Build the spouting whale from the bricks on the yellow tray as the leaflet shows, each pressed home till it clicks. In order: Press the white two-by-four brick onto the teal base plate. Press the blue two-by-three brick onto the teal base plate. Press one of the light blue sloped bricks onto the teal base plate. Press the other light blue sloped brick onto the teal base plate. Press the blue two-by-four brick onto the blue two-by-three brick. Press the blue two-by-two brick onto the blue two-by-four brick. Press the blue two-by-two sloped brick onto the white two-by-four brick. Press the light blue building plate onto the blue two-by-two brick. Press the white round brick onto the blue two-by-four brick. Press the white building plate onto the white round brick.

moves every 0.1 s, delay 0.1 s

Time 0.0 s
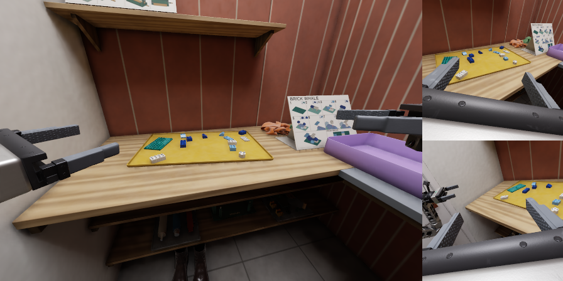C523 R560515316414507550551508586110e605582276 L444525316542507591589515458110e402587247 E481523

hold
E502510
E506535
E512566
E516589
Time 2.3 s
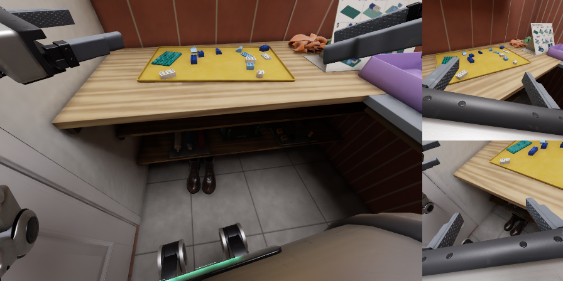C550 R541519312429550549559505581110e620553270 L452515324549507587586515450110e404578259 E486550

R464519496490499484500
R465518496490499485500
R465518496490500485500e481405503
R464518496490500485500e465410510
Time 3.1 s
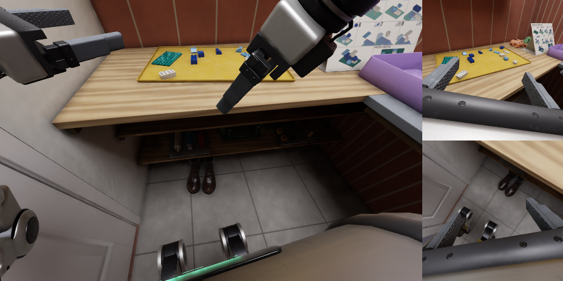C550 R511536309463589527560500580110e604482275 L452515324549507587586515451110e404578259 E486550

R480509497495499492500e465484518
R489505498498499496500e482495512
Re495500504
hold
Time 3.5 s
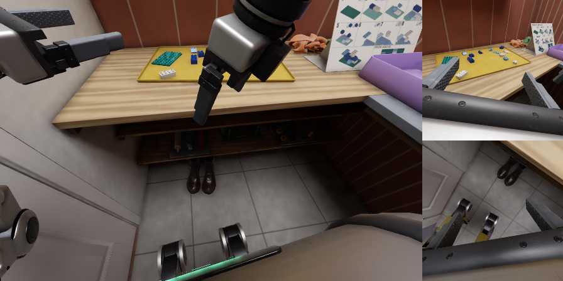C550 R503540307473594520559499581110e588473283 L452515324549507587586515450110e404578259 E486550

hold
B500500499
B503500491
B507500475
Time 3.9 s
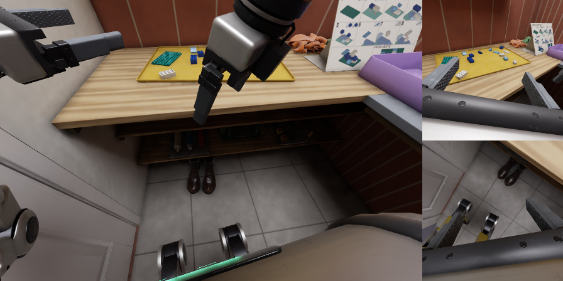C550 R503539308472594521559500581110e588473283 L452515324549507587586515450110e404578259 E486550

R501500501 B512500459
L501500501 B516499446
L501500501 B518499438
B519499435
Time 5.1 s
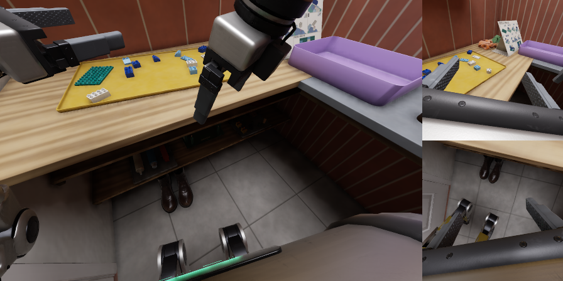C550 R504539308472594521559500581110e588473283 L452515324549507587586515450110e404578259 E486550

hold
R500499500 L500499500
R500494500e500494500 L500494500e500494500
R500487500e500486500 L500487500e500487500
R500480500e500481500 L500480500e500480501
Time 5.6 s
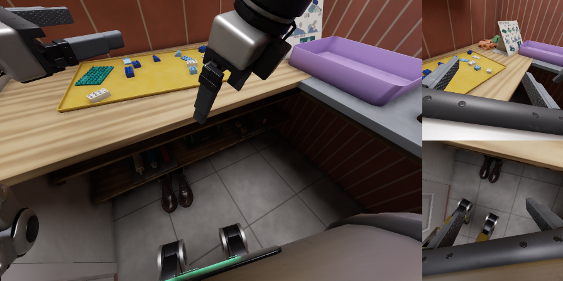C550 R504539308472594520559500581110e588473283 L452515324549507587586515450110e404577259 E486550

R500475500e501479499 L500475500e499476504
R500475500e501479499 L500476500e499476503
R500478500e500479500 L500478500e500479501
R500480500e500479500 L500479500e500479500
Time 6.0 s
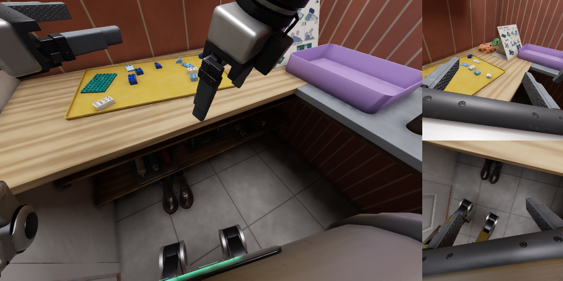C550 R503538308472594521559500581110e589473283 L452513324549507587586515450110e403576260 E486550

R500480500e500479500 L500479500e500480500
R500481500e500480500 L500481500e500481499
R500485500e500481501 L500485500e501484496
R500492500e499486502 L500492500e501491494
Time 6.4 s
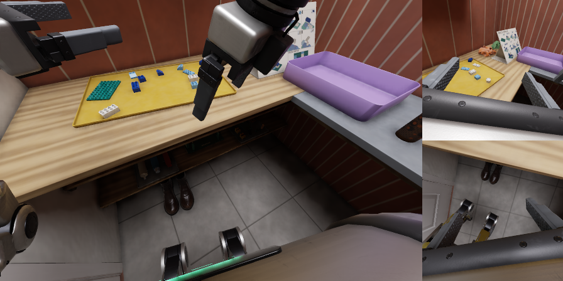C550 R503538308472594521559500581110e589473283 L452513324549507587586515450110e404576260 E486550

hold
hold
R500500500
hold
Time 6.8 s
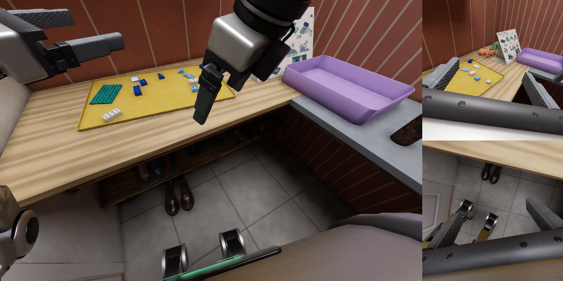C550 R504540308472594520559500581110e588473283 L452515324549507587586515450110e404578259 E486550

hold
B500500497
B501500491
B502500482
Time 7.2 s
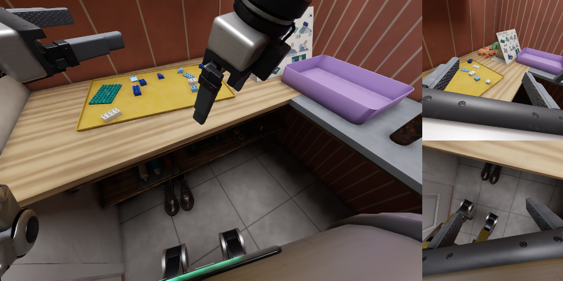C550 R504539308472594521559500581110e588473284 L452515324549507587586515450110e404578259 E486550

B503500473
R501500500 L501500500 B504500464
B504500457
L501500500 B505500450
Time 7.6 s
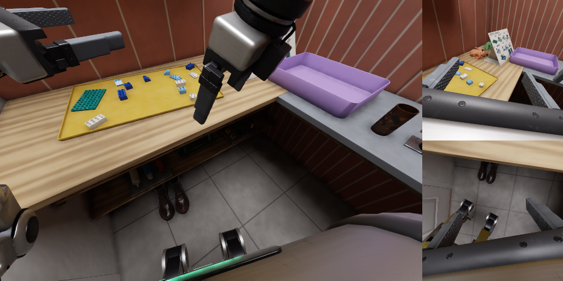C550 R504539308472594521559500581110e589473283 L452515324549507587586515450110e404578259 E486550

B506499443
B506499437
L501500501 B507500432
B507500428
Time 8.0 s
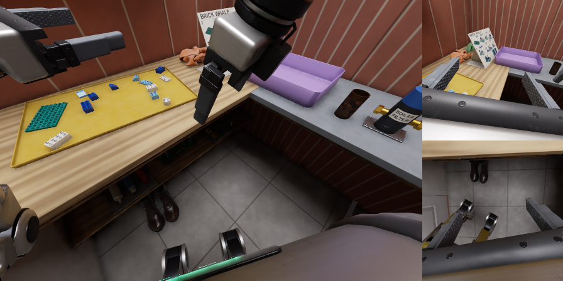C550 R504539308472594521559500581110e587473285 L452515324549507587586515450110e403577256 E486550

R500500500 B508500424
B508499422
B508499420
B508499419
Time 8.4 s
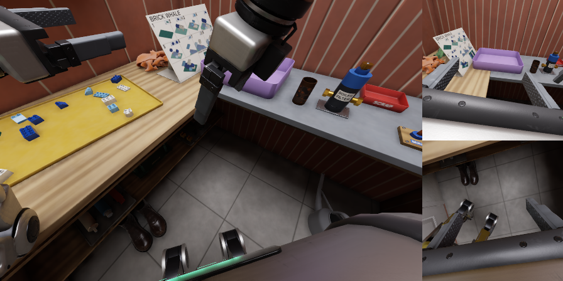C550 R504539308472594521559500581110e587473285 L452515324549507587586515450110e403577256 E486550

B508500419
B508500421
B508499423
B508499426
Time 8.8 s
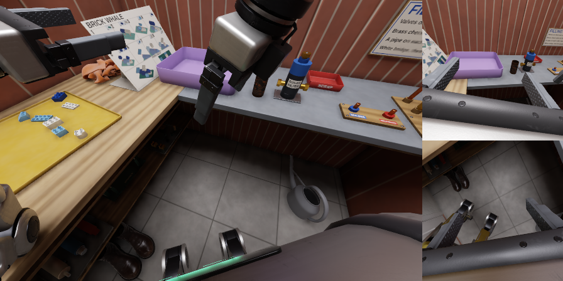C550 R504539308472594521559500581110e587473285 L452515324549507587586515450110e403577256 E486550

B507500430
B507500435
B506500441
B506499447
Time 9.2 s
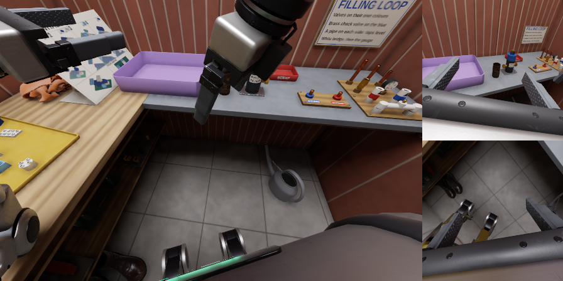C550 R504539308472594521559500581110e587474285 L452515324549507587586515450110e403578257 E486550

B505499453
B504500461
L499500499 B503500469
B502500478
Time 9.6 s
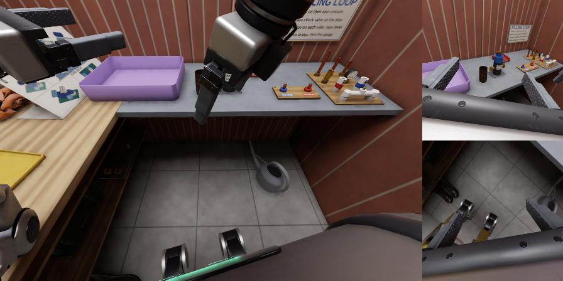C550 R504539308472594521559500581110e588473284 L452515324549507587586515450110e404577258 E486550

B501500486
R499500500 L499500500
B504500505
B512500515
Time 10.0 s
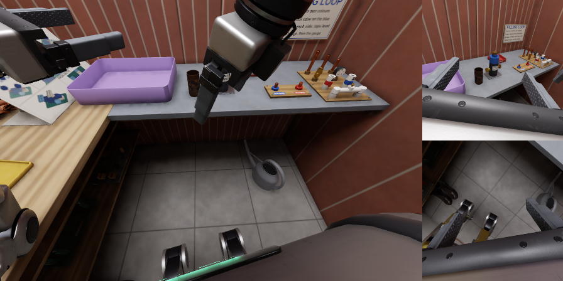C550 R504539308472594521559500581110e588473284 L452515324549507587586515451110e404578259 E486550

B521501525
L499501501 B529501535
R499500501 L499500500 B536501545
R499500501 B543502553
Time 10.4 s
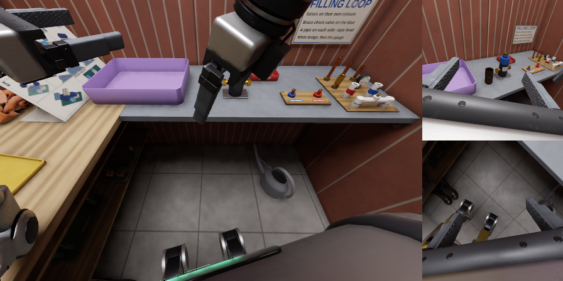C550 R504539308472594521559500581110e590473280 L452515324549507587586515451110e405578259 E486550

B549503560
B553503566
R499500500 L499500500 B557504571
B560504575
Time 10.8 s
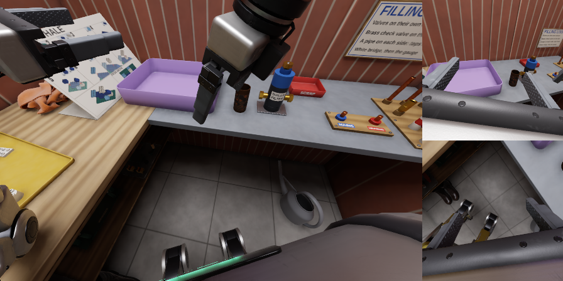C550 R503539308472594521559500581110e590473278 L452515324549507587586515450110e405577259 E486550

B562504577
B563505578
B563505578
B561505577
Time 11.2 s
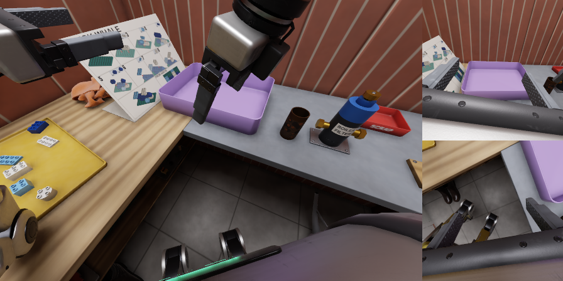C550 R503539308472594520559500581110e590473277 L452515324549507587586515450110e405577258 E486550

B558504573
B555503568
B550503562
B544502555
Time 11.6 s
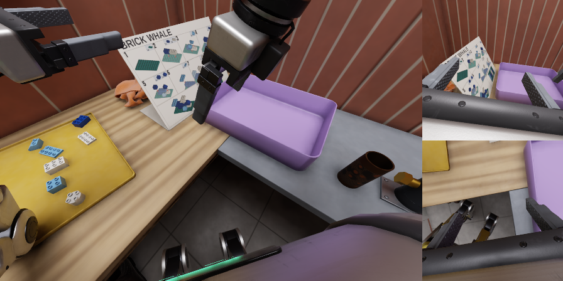C550 R503539308472594520559500581110e590473278 L452515324549507587586515450110e405577258 E486550

B538502547
B531501538
B523501529
B515500519
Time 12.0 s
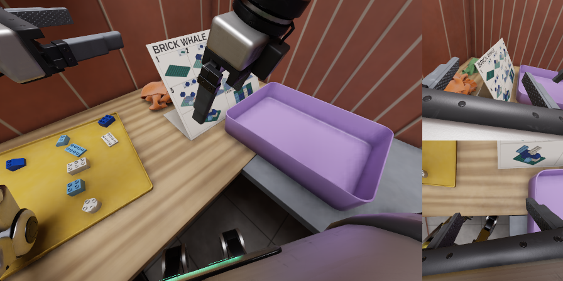C550 R503539308472594520559500581110e589473281 L452515324549507587586515450110e404577258 E486550

R501499499 L501500499 B506500509
L502500500
R501500499
hold
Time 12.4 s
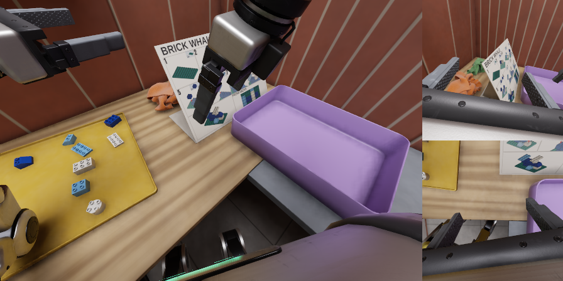C550 R503539308472594521559500581110e588473284 L452515324549507587585515450110e404578259 E486550

hold
hold
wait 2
L500502501499500501500
L499503501498500502500e493495499
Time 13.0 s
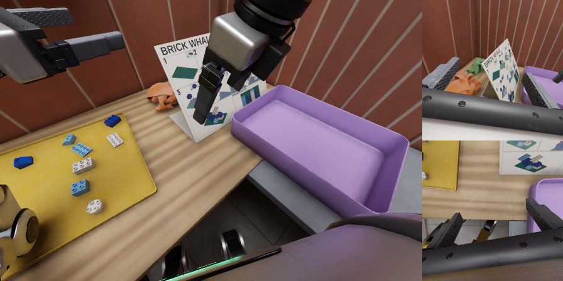C550 R503539308472594521559500581110e588473283 L452515324549507587586515450110e404578259 E486550

L498505501498499504500e489492497
L498507502497499505500e487490496
L496509503495499506500e484487496
L493511503494498508500e481484495
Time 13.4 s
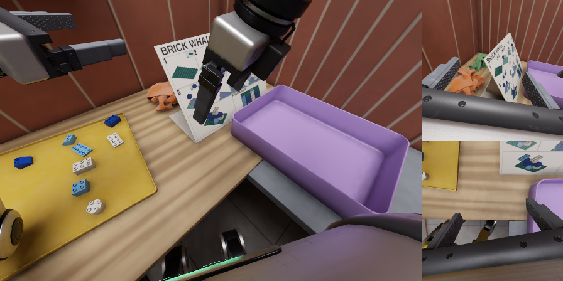C550 R503539308472594521559500581110e588473283 L451518325547514587585518451110e400575258 E486550

L490513503493497509500e478481492
L487515503492496509500e476478490
L482517503491494509500e475476487
L476518503491492510500e475473484
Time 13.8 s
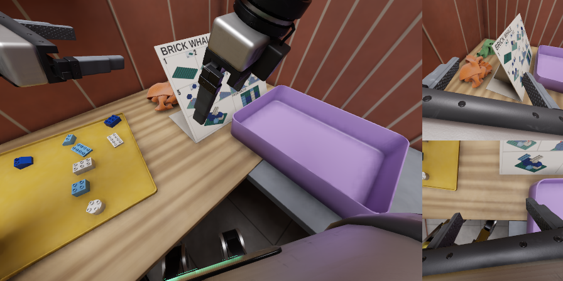C550 R503539308472594521559500581110e588473283 L446524326540530587585524453110e390566255 E486550

L469518501490491510500e475472479
L463518499488489509500e476469477
L456517497488487509500e478467474
L449516494488485508500e480467470
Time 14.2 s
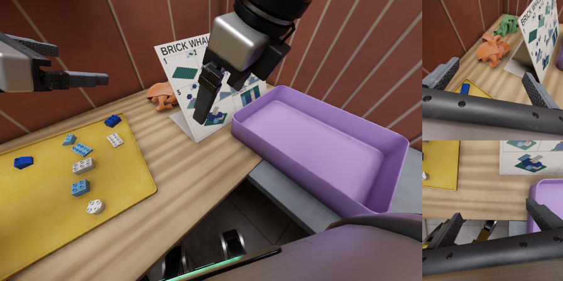C550 R503539308472594521559500581110e588473283 L432532327521548585588530462110e380554246 E486550

L443515488488483507500e483467465
L438513483488480506500e486467462
L435510477489478505500e490468459
L432508470490476503500e494471456
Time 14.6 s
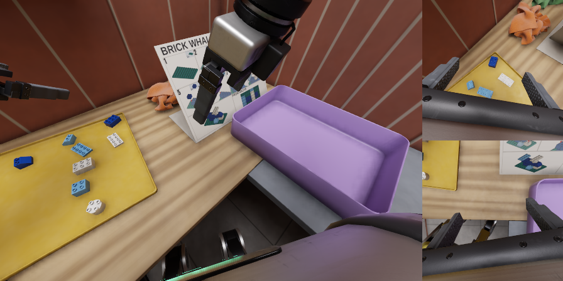C550 R503539308472594521559500581110e588473283 L406538321492564577592534481110e372539231 E486550

L431506462490475501500e498475453
L432505455491474499500
L435505449493473498500e507480451
L439505443494473496500e511485451
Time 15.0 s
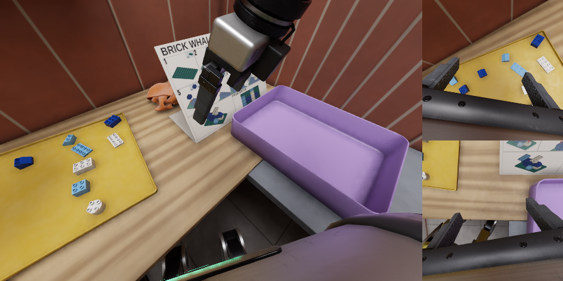C550 R503540308472594521559500581110e588473283 L376541303466574558593533513110e371528210 E486550

L445505438495473495500e515490452
L452506434497473494500e518496455
L460509432498473493500e521498457
L467511433499474491500e523499460
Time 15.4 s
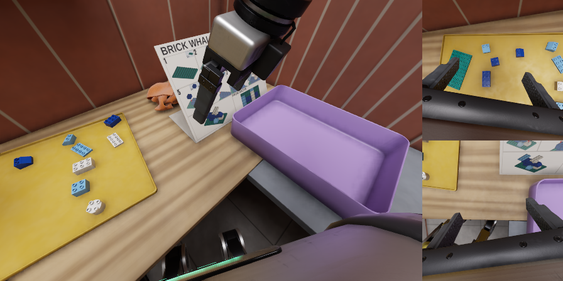C550 R503539308472594521559500581110e588473283 L351544271452581534581526553110e381523184 E486550

L474513434500476491500e524504464
L481515437500477491500e525506466
L487516441501478491500e524506472
L493516446502480491500e524508475
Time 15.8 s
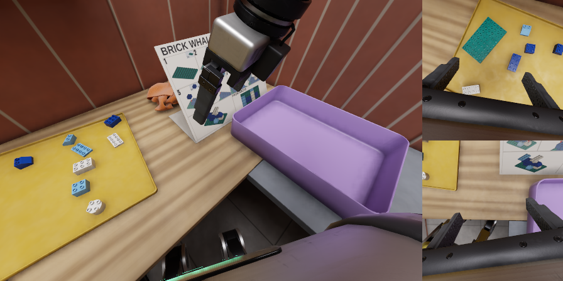C550 R503539308472594520559500581110e588473283 L342549246454587520563516576110e389524172 E486550

L497517452502483491500e522509479
L500517458502485492500e520510482
L502515464502487493500e519508485
L504513470502489493500e516505489
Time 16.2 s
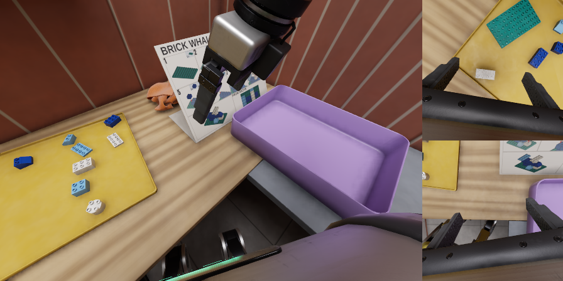C550 R503539308472594521559500581110e588473283 L342557226461591513543506590110e399528162 E486550

L504511477502491494500e513504491
L503509484501493496500e509504494
L502506490501496498500e506506496
L501503495500498499500e503503498
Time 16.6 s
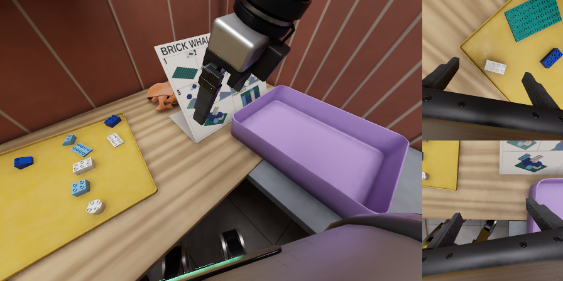C550 R503539308472594521559500581110e588473283 L343561216467594511532500595110e406531158 E486550

Le501501499
L500500500500500500500
hold
hold
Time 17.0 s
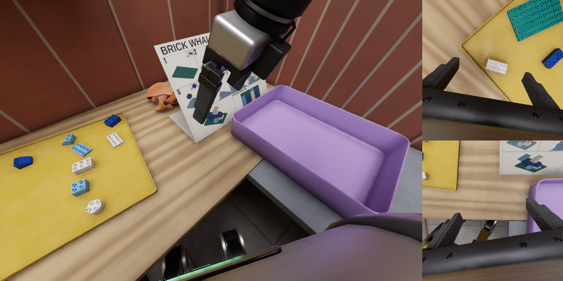C550 R503539308472594521559500581110e588473283 L343562216467594511531500595110e406531158 E486550

E506499
E524495
E552489
E584482
E613476
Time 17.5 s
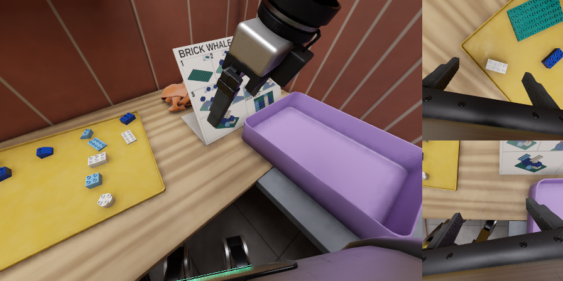C548 R513540306475594524569500573110e594474271 L342562236469594515543500590110e397532170 E494548

E635471
E648469
E651468
E644469
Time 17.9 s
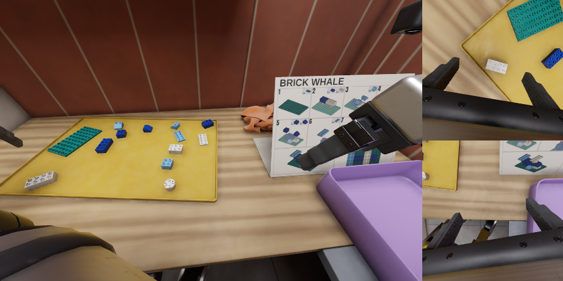C541 R552542285493594534597500523110e600476210 L371564321482594529586500551110e380534236 E527541

E626473
E600479
E566486
hold
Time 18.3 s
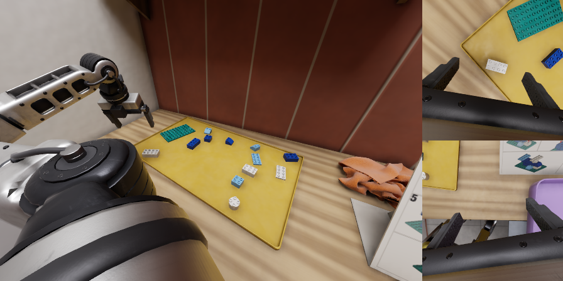C535 R573544249511594533595500470110e576478161 L435567372500594534600500500110e399536295 E558535

hold
hold
hold
hold
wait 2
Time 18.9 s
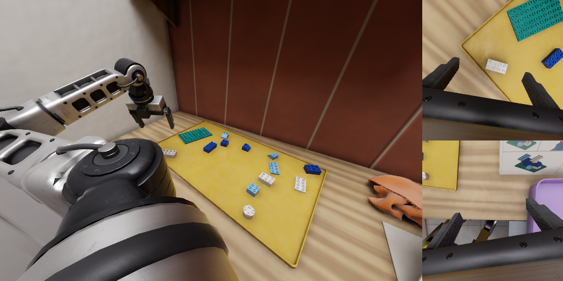C534 R574545243513594532593500462110e570479155 L447567377503594534600500492110e405537302 E562534

L506511499499501500472
L511524498498503500500
L512536498497504500500
L510542498497503501500
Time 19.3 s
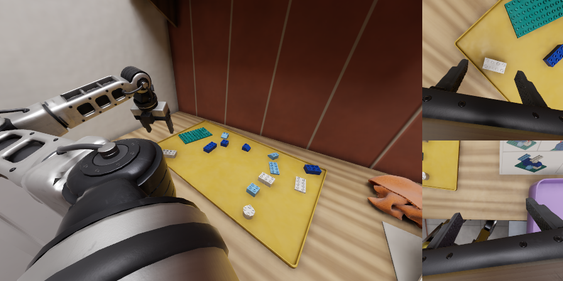C534 R574545243513594532593500462110e570479155 L450574376504595532599500490082e405537303 E562534

L508537499498503500500e502507503
L505528499499502500500e501508501
L502515499
hold
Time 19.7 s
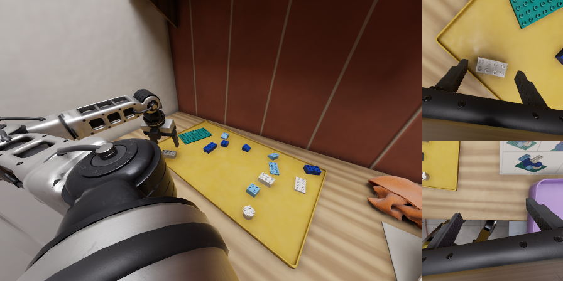C534 R574545243513594532593500462110e571479155 L453589376504596529599500486082e406540304 E562534

hold
L500500500
L500502500
L500510500500501500500
L500519501
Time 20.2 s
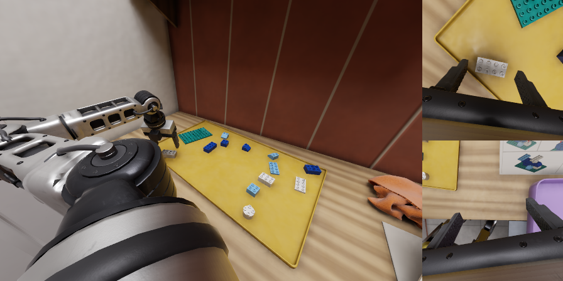C534 R574545243513594532593500462110e570479155 L453590376504596529599500486082e406540304 E562534

L500521501
L500518500
L500512500
L500508500
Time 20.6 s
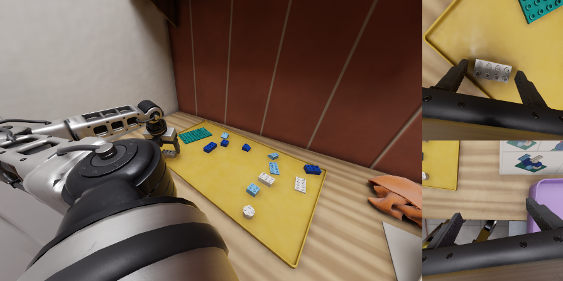C534 R574545243513594532593500462110e570479155 L453598376504596529599500485082e406541304 E562534

hold
L500502500e500504499
hold
L500500500500500500460
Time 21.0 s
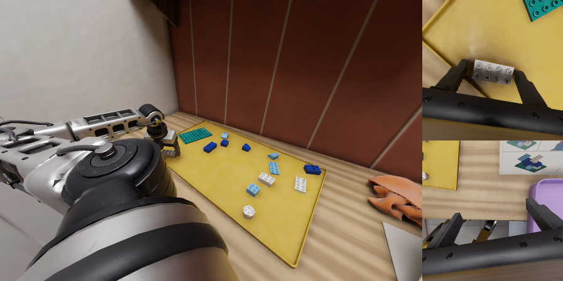C534 R574545243513594532593500462110e570479155 L453600376504596529599500485082e406542304 E562534

L499500500499500500460
L500500500499500500460
L500500500500500500490
L500500500500500500490
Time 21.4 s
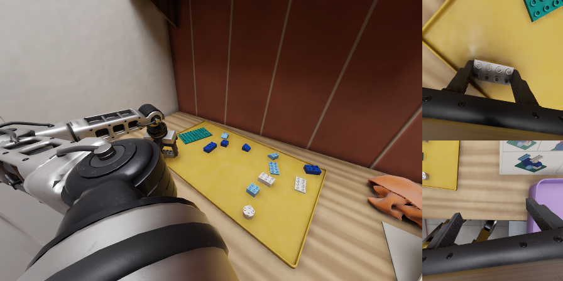C534 R574545243513594532593500462110e570479155 L453600376504596529599500485062e406542304 E562534

L500500500500500500490
hold
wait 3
L500490500500499500500
L503480504500497500500
